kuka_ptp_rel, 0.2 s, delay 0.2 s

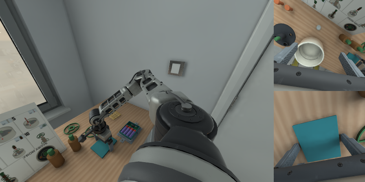R joints 88 62 -120 108 -102 60 -32, 381 -299 814, 0 0 -100, 99 -13 0, 110. L joints 105 10 -97 72 -74 90 -111, 494 15 1061, 0 0 -100, 15 -99 0, 110. Torso joints 433. Base. Camera 77 -83 1333, 36 -80 -48, -91 -40 0

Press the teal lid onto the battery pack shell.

R: GRIP(85.5)
